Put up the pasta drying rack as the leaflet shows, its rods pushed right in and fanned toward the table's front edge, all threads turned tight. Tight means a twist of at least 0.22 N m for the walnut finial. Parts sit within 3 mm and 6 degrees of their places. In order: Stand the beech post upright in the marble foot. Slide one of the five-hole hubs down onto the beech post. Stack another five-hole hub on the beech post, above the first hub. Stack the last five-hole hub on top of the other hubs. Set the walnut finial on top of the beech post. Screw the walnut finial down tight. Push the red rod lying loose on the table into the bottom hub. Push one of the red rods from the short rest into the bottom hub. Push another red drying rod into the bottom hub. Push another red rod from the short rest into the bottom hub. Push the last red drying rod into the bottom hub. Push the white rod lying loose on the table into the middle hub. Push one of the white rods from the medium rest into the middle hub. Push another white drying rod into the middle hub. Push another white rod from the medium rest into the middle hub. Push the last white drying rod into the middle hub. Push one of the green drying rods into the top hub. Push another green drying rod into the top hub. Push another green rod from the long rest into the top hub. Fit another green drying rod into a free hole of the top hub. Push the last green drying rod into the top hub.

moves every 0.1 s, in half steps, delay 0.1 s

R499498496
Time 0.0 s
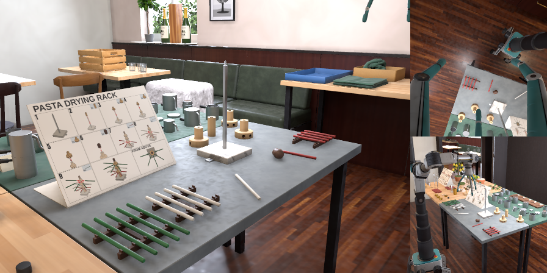C518 R659503574500600500420500440175t500404700i583548700m417548700e741424540

hold
R502498499
R507498504502502501500
R514500510501506502500
R521500514501508502500e524524490
R528502518501510504500e528528487
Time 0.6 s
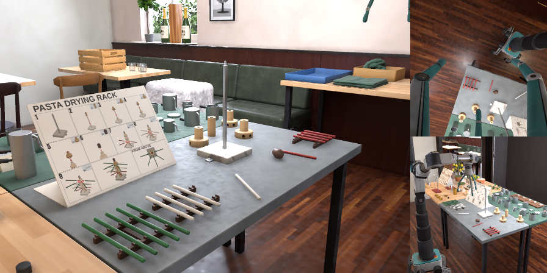C518 R660504575500600500419500441175t500404700i583548700m417548700e742426539

R533504522501510504500e531530484
R539508525501512504500e535540485
R542514528501512504500e535546485
R543518531500514506500e535556487
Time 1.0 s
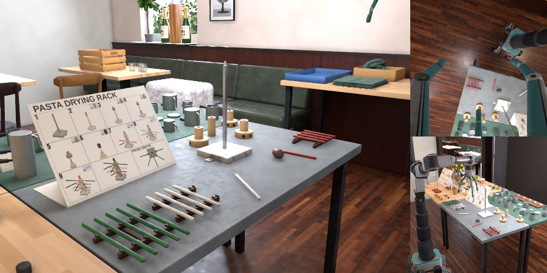C518 R665505579497600500416498446175t500404700i583548700m417548700e746429537

R541524530500514506500
R539530530498512506500
R534536528498512506500e526570495
R527540528496510505500e520578502
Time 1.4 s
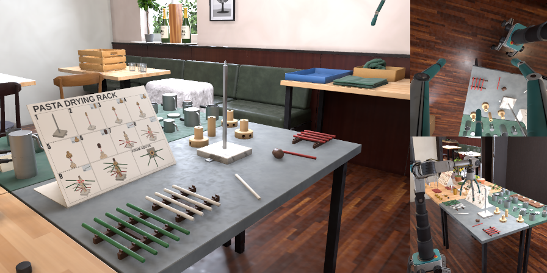C518 R673509585493600500412494453175t500404700i583548700m417548700e753441535

R518546526496508507500e515580504
R510550525496506507500e508578508
R499552525496504505500e498574516
R490552522495500503500e490568520
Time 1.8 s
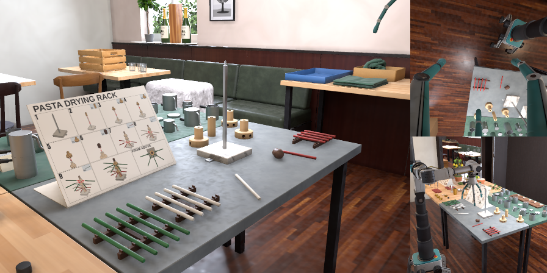C518 R676516589489599498410489457175t500404700i583548700m417548700e755451535

R480552521496498501500e481564524
R471550521496496501500
R463546521498494499500e469558535
R457540521498490499500e465542538
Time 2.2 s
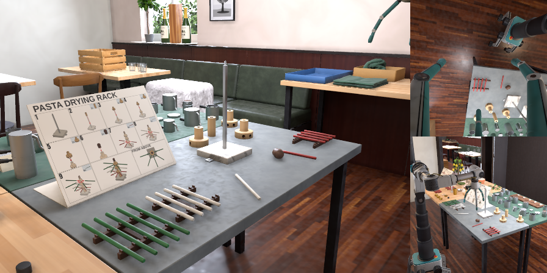C518 R673526593487599495411486457175t500404700i583548700m417548700e750466541

R452532522501490496500e460526539
R449526521502488494500e455518542
R449520519504488493500e451514542
R451514520504488493500e451508540
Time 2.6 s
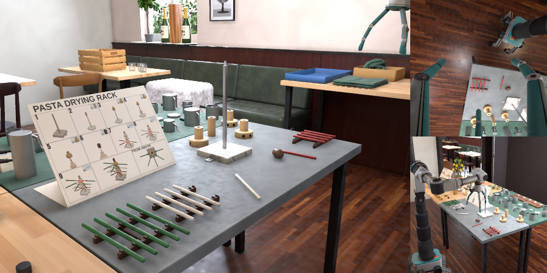C518 R667532597488599494413487452175t500404700i583548700m417548700e745469546

R455508521504488493500e457504534
R457504519507488491500e458500532
R462498518507488491500e461496529
R467496516507490491500e466492524
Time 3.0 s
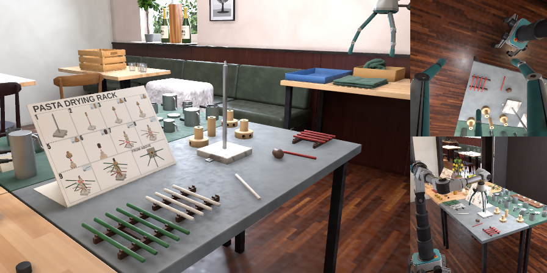C518 R660534601493600495416491446175t500404700i583548700m417548700e737470553

R473494515507492491500e469492521
R478492513506494493500e474488518
R481492509506494493500
R486492506
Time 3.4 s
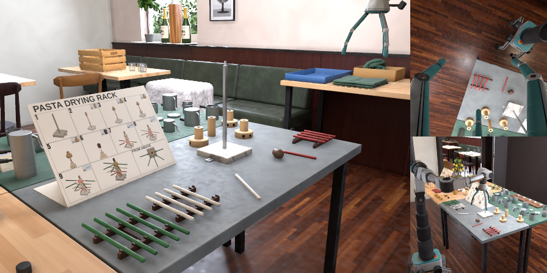C518 R655534604498600499419498441175t500404700i583548700m417548700e730468558

R491494504
hold
hold
hold
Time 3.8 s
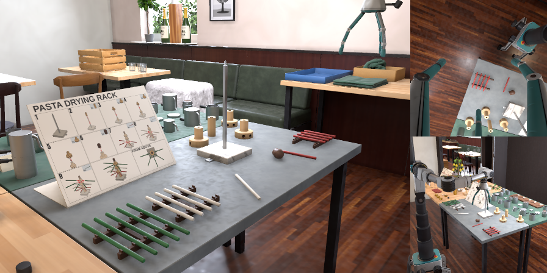C518 R653533606500600500420500440175t500404700i583548700m417548700e729468558

hold
hold
R499496496
R500494494
hold
R500494494
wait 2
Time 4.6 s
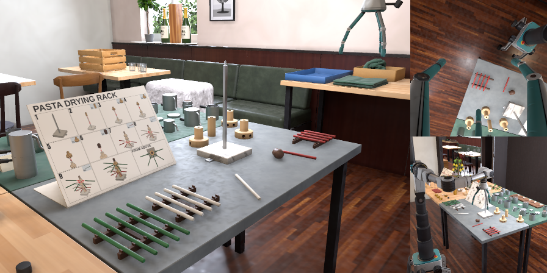C518 R653533605500600500420500440175t500404700i583548700m417548700e729468558

R499498496
R499506496e500514500
R499520496e501536498
R499540496e498554499
R499556498e498566499
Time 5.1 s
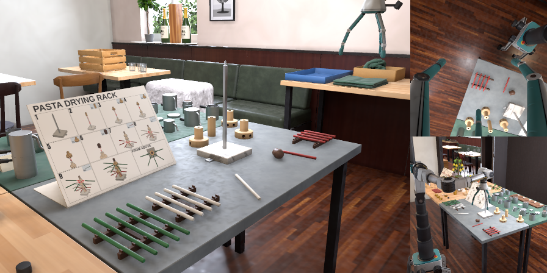C518 R653536605500600500420500440175t500404700i583548700m417548700e729472558

R501560498e498570499
R501554498e500566500
R501552496e500566500
R499554496e500568500
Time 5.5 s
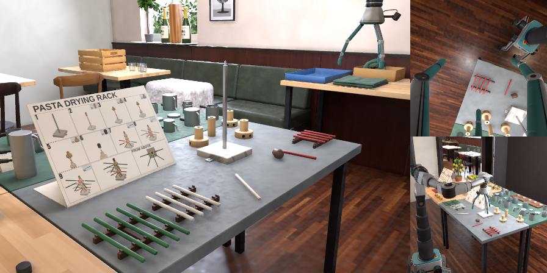C518 R653546605500600500420500440175t500404700i583548700m417548700e728483558

R499556496e500570500
R499554498e498570501
R499554498e498568501
R499552496e499566502
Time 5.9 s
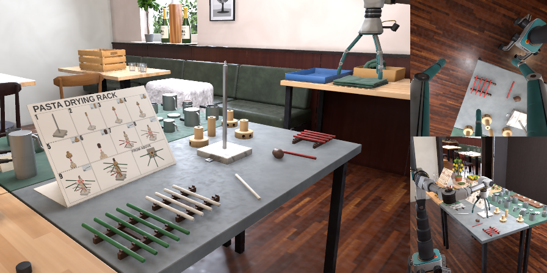C518 R653554605500600500420500440175t500404700i583548700m417548700e728492558

R499552496e499568502
R499550496e499568502
R501538498e499566504
R501524498e498552501
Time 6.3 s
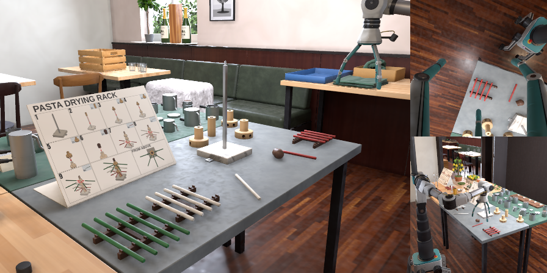C518 R653563605500600500420500440175t500404700i583548700m417548700e728503559

Re498530501
R499500496
hold
hold
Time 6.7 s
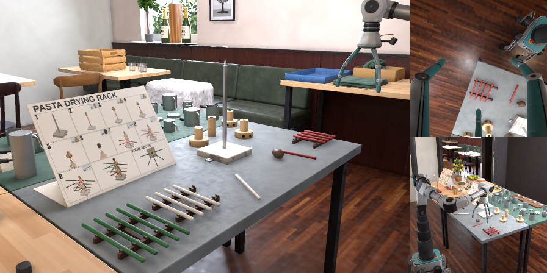C518 R653565605500600500420500440175t500404700i583548700m417548700e728509559

hold
B501500501
B505498508
B511496520
B520493533
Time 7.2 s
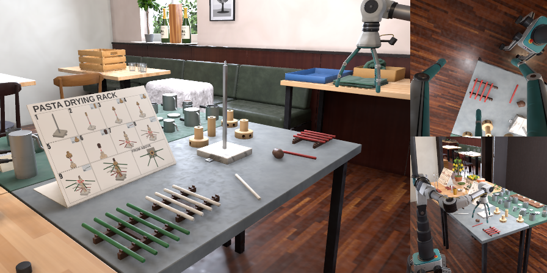C518 R652565605500600500420500440175t500404700i583548700m417548700e727509560

B528492546
B535490557
B540489567
B545487574
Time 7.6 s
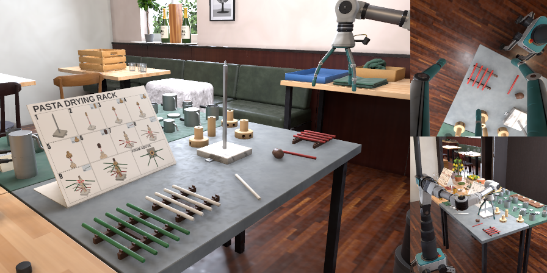C518 R628565616499600500428499430175t500404700i583548700m417548700e707509580

B547487578
B548487580
B548488579
B546488575
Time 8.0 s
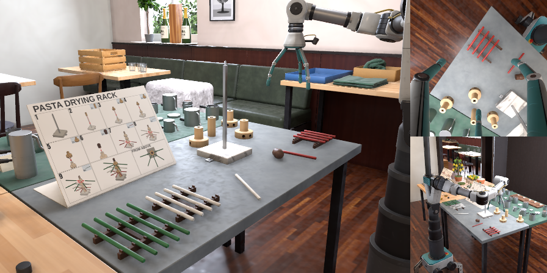C518 R582566627500600499445499416175t500404700i583548700m417548700e668509609

B542488569
B536489560
B530491550
B522493538
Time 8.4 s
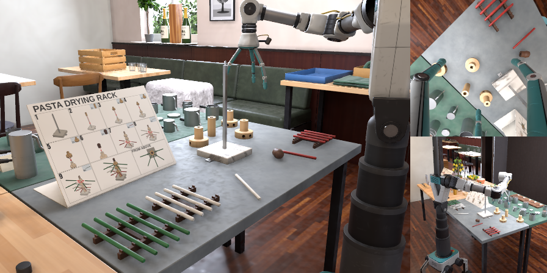C518 R539565627500600500463500407175t500404700i583548700m417548700e627509627

B514496525
B506498511
hold
hold
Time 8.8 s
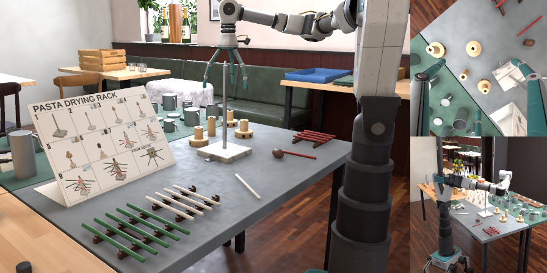C518 R522565625500600500470500404175t500404700i583548700m417548700e609509631

hold
hold
hold
hold
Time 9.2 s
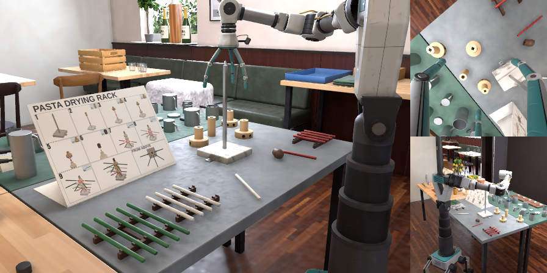C518 R522565625500600500470500405175t500404700i583548700m417548700e610509631

hold
hold
R501498498t500503500i498499500m502499500
R500500500t500508500i493496500m507496500
R498506501t500512500i490494500m510494500
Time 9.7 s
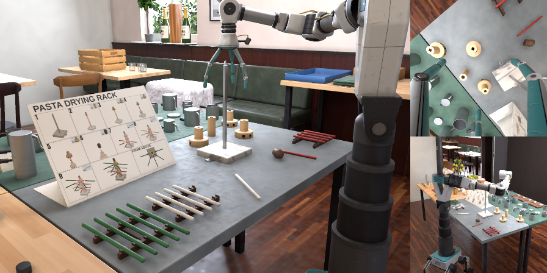C518 R523565625500600500470500405175t500406700i582547700m418547700e610509631

R495510503t500511500i490495500m510495500
R490516506t500511500i491495500m509495500
R488520507t500511500i491495500m509495500
R485526510t500511500i491494500m509494500
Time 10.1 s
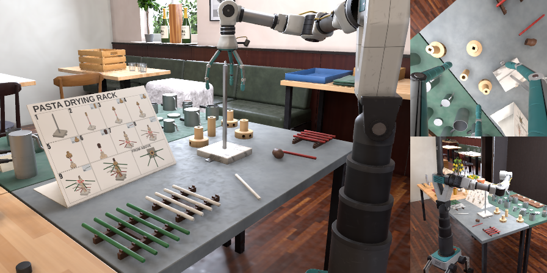C518 R522567626500600499470499405144t500422700i568540700m432540700e609510631

R484532514t500511500i491494500m509494500
R481536517t500511500i491494500m509494500
R478542519t500511500i490495500m510495500
R473546522t500511500i490495500m510495500
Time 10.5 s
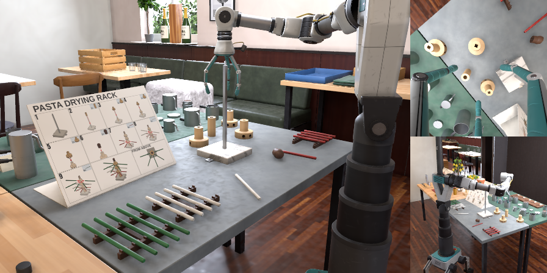C518 R518574629500600499470499404112t500439700i555531700m445531700e606512631

R473552524t500511500i490495500m510495500
R471554523t500511500i490494500m510494500
R471554523t500512500i490494500m510494500
R473550524t500512500i490494500m510494500
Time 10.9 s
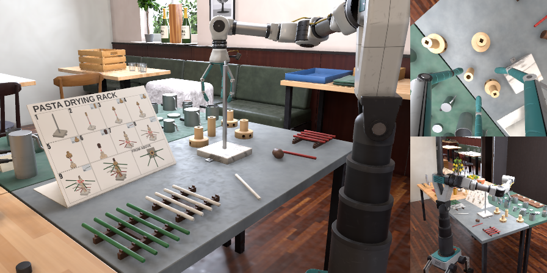C518 R514582633500600499470499404086t500452700i543525700m457525700e603515630

R473546522t500512500i490494500m510494500
R478542519t500505500i490494500m510494500
R479538517t500506500i495497500m505497500
R484532514t500501500i499500500m501500500
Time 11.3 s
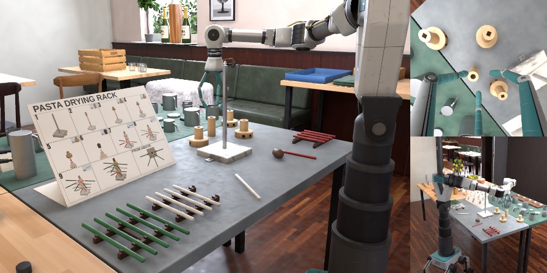C518 R509590637500600499470499404058t500464700i531518700m469518700e599518628

R484528512502500501500t500510498i491495498m509495498
R489522509t500501500i498499500m502499500
R492518508t500506499i492495499m508495499
R493514504t500497501i503501501m497501501
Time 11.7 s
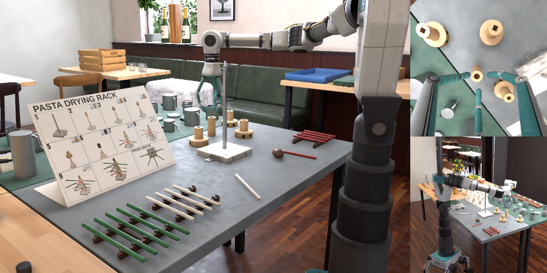C518 R507595640500600500470500405046t500470699i526515699m474515699e595520627

R493510502
hold
hold
R501498498t500499500
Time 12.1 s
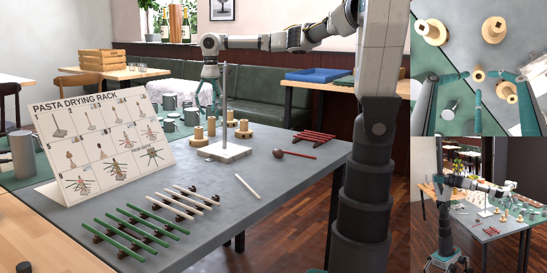C518 R505597640500600500470500404051t500468700i528516700m472516700e594521626

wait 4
R502508499
R505522497
R505540497
R505548497t500503500i497499500m503499500
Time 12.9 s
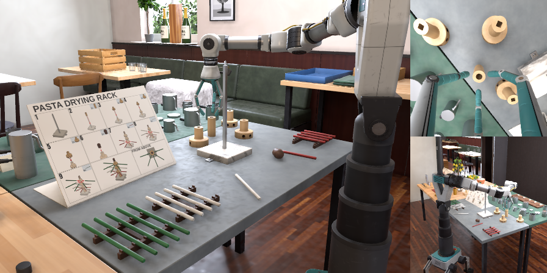C518 R505599640500600500470500404051t500467700i528516700m472516700e594522626

R502544499t500506500i495498500m505498500
R505534497i495497500m505497500
R503520497t500506500i495497500m505497500
Rt500506500i495497500m505497500
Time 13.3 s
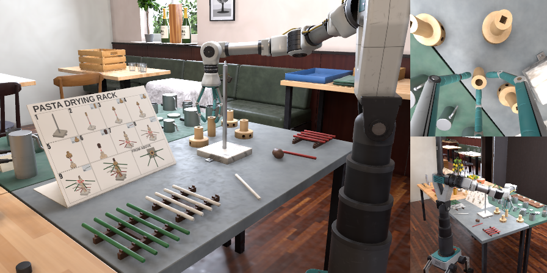C518 R506607640500600500470500405040t500473700i523513700m477513700e594525625

Rt500506500i495497500m505497500
Rt500506500i495497500m505497500
Rt500503499i497498499m503498499
Rt500506498i492495497m508495497
Rt500510496i486492495m514492495
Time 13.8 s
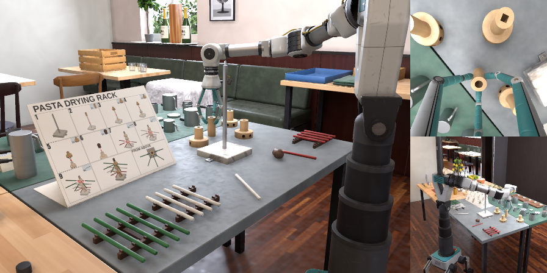C518 R506608640500600500470500404031t500479700i519511700m481511700e594525625

Rt500511497i485492495m515492495
R501490498t500511497
R501480498i486491495
R502456494t500510497
R503430488
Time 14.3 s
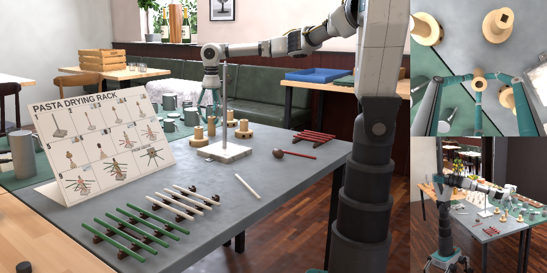C518 R506607640500600500470500404029t500480699i519511700m482511700e594525625

R505400476
R507378458
R510364441
R514356429
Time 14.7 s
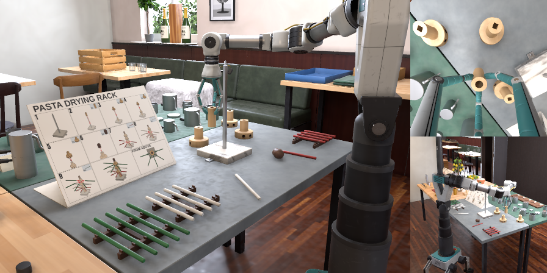C518 R506594637500600500470500405029t500480699i519511700m482511700e596520627

R515354423
R514354421
R514354421e484456504
R514354421e484436506
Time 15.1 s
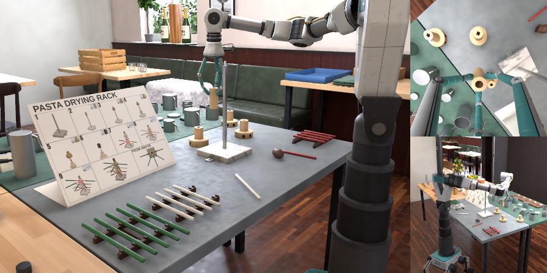C518 R508571626499600500470500405029t500480699i519511700m482511700e597514629

R514352419e484416506
R516354419e484402504
R516354421e485394500
R514354421
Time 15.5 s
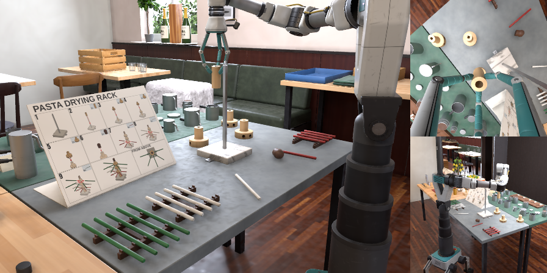C518 R510547613499600501470500404029t500480699i519511700m482511700e594501629

R511362414
R505376400e472398480
R496404387e476378475
R488436378e475388472
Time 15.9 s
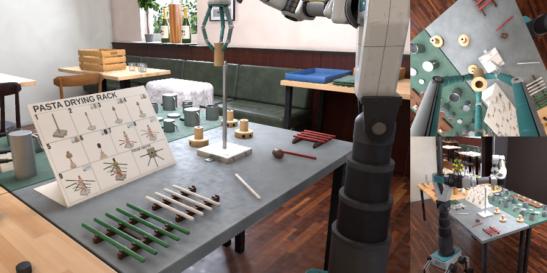C518 R512525600500600500470500404029t500480699i519511700m482511700e588487628

R485466384e462430471
R482490402e461468477
R484502429
R491502456
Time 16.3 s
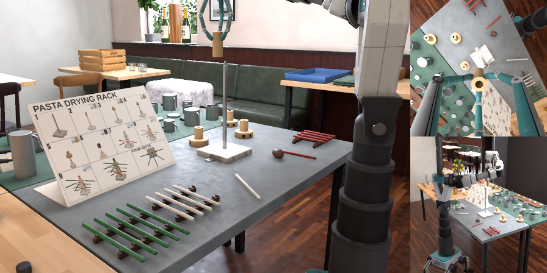C518 R509517581500600501470501405029t500480699i519511700m482511700e582472623

R497500474i485492494
hold
hold
hold
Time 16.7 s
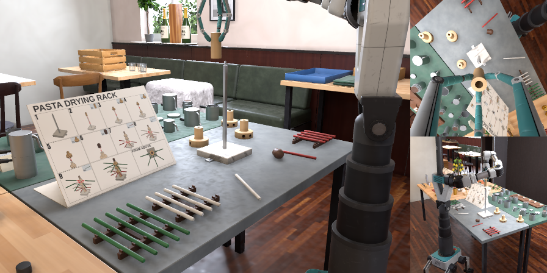C518 R508518576500600500470500405029t500480699i518511699m482511700e579471621

hold
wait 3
R511498499
R523500500
R534500503
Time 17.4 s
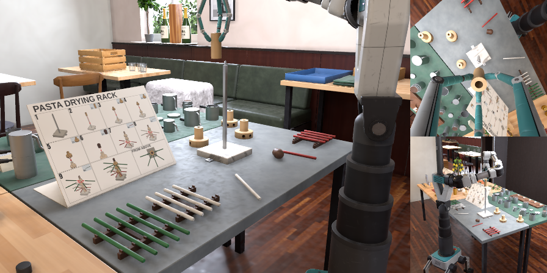C518 R508518576500600500470500404029t500480699i518511699m482511700e580471621

R540500505
R536502504
R528502504
R518504501
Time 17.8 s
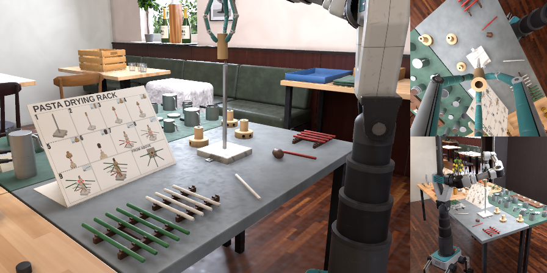C518 R515519577500600500470500404029t500480699i518511699m482511700e585473624

R511508499
R507512498
R505516497
R503520497
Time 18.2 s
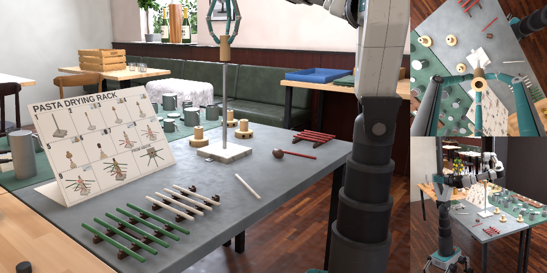C518 R516521577500600500470500404029t500480699i518511699m482511700e586474624

R501522496
R501524496t500509497i486491495
R501522496
hold
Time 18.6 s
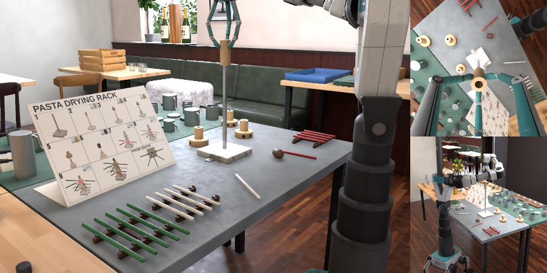C518 R516525577500600500470500404029t500480699i518511699m482511700e586475625

R502506499
hold
hold
hold
R501508496t500509498i487492496m514493495
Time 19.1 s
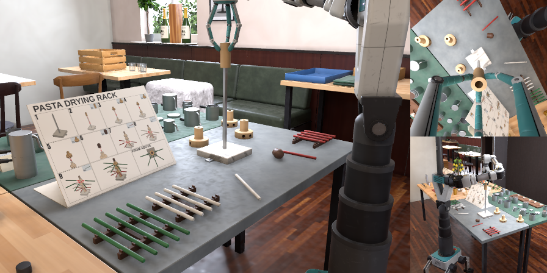C518 R516526578500600500470500404029t500480699i519511699m482511699e587476625

R501522496t500508498i488493496m513493495
R501548496t500507499i489494497m512494496
R501572498496500501500m510494497
R502594501486500504500i489495497m510495497
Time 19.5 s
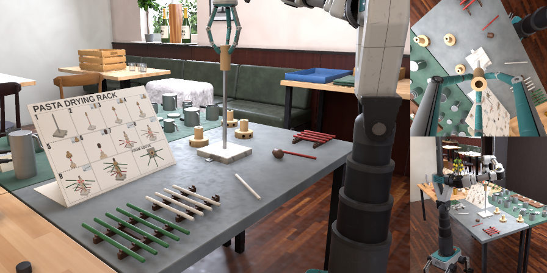C518 R516530578500600500470500404029t500479699i519510699m482511699e587478626

R503606503477500508500t500507498i490495497
R506614508463500513500t500506498m509495497e587568530
R507616510452500516500e602570528
R507618510448500517500
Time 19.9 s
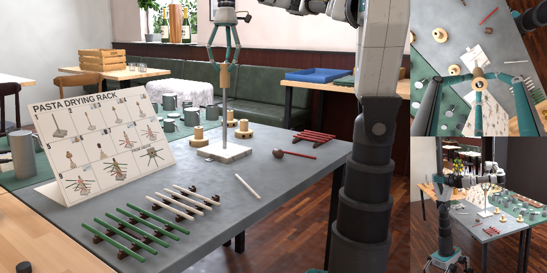C518 R516546578497599490471489405030t500479699i519511699m482511699e594486629

R506618510452500516500
R504616507465500513500i491494497m509496497
R501616502479500509500
R501616498
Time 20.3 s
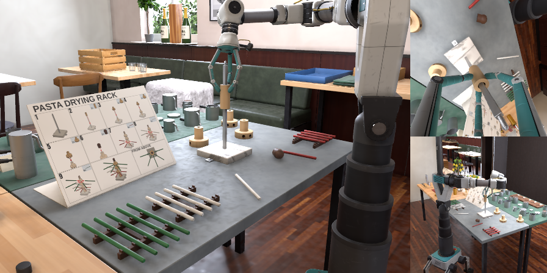C518 R516565578489593464473462411030t500479699i520512700m482511699e608497632

R501616496495502503500t500505499
R501614496
R504612495
R502600494e487526496
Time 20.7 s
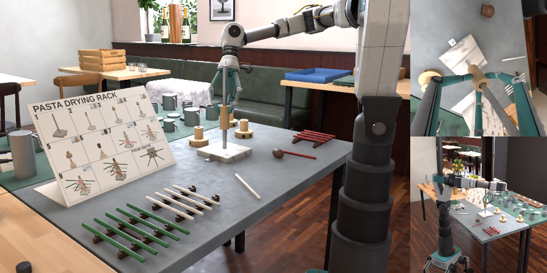C518 R516585578487591460473458413030t500479699i520511700m482510699e609503632

R501584496
R501560496
R502538494
R502518494
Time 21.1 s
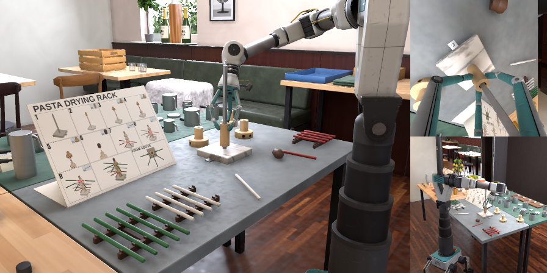C518 R516600578487591460473458414030t500479699i521511700m482510699e607507631

Ri489494496m508497497
hold
hold
R501500496t500503499i494496498m504498499
Rt500499500i500499500m500499500
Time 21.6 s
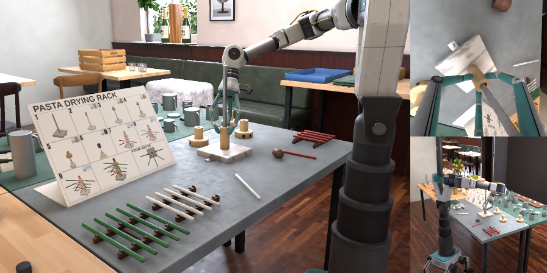C518 R516602578487591460473458414031t500479699i521512700m482511699e606507631

R501498498i501500500m499500500
R502496501t500498500i501501500m499501500
R504488507t500498500i502501500m498501500
R509478519t500497500i502501500m498502500
R514460539t500492500i506504499m492505500
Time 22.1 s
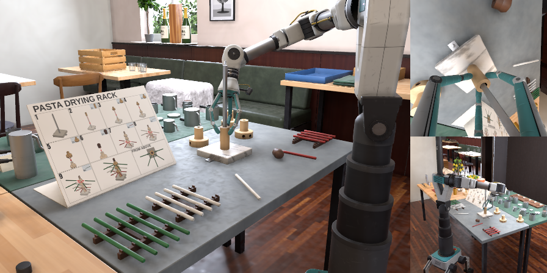C518 R516602578487590459473457414035t500476699i523513700m481511699e607507631

R515446558502500499500t500497500i502501499m496502500
R499446570509500496500t500495501i503502500m495503501
R476460570518500495500m497501500
R440486568530498490500
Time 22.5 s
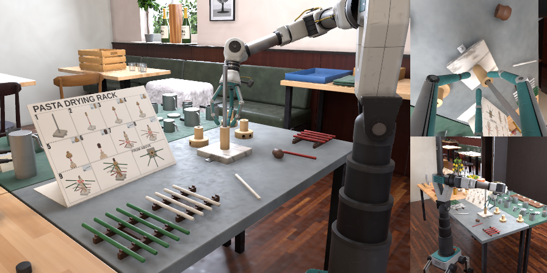C518 R518594589488592462473460413049t500469699i527516700m474515700e610504632

R410508564541500487500
R392520561546500486500e357492471
R391524557547500486500
R408520547541500488500
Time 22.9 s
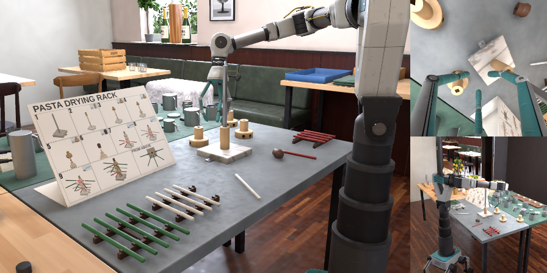C518 R506596599494597478471477407051t500468700i528516700m472516699e596504630

R430516536533500493500
R456510523522500496500
R475506514513500497500
hold
